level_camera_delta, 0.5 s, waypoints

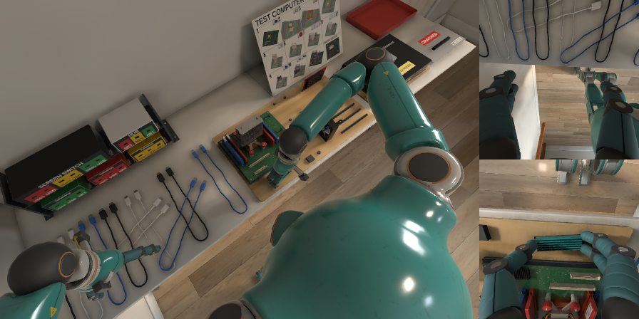R 112 769 303, 0 100 0, -74 0 -67, 67, tips 0 -43 145, 12 41 147, -12 41 147. L -290 578 1, 0 100 0, 81 0 58, 126, tips 0 75 145, 12 -74 147, -12 -74 147. Base. Camera 795, -5 90 43, 100 5 0

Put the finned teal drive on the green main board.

R500463506500500500486t500513498i500488499m500488499 B500500500
